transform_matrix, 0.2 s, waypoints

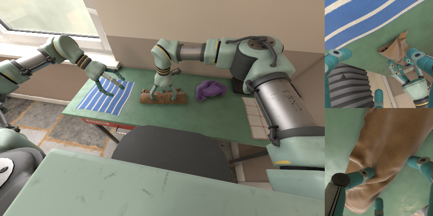R 495 79 785, 0 0 -100, -98 -18 0, 78, tips 0 -18 148, 53 31 146, -53 31 147. L 450 305 848, 1 -64 -76, 100 1 0, 103, tips 0 60 147, 51 -30 147, -51 -30 147. Base. Head 10 56. Camera 96 15 1247, 55 9 -83, 17 -99 0
right matrix: 0.184 -0.983 0.000 0.495 -0.983 -0.184 -0.004 0.079 0.004 0.001 -1.000 0.785; gripper: 0.078; thumb: 0.000 -0.018 0.148; index: 0.053 0.031 0.146; middle: -0.053 0.031 0.147
left matrix: -0.012 1.000 0.005 0.450 0.765 0.012 -0.644 0.305 -0.644 -0.004 -0.765 0.848; gripper: 0.103; thumb: 0.000 0.060 0.147; index: 0.051 -0.030 0.147; middle: -0.051 -0.030 0.147
base: 0.000 0.000 0.000
head: 0.173 0.976

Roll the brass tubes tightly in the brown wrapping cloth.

right matrix: 0.183 -0.983 -0.001 0.494 -0.983 -0.183 -0.004 0.079 0.004 0.002 -1.000 0.792; gripper: 0.076; thumb: 0.000 -0.017 0.147; middle: -0.052 0.030 0.147
left matrix: -0.012 1.000 0.005 0.450 0.765 0.013 -0.644 0.305 -0.644 -0.004 -0.765 0.848
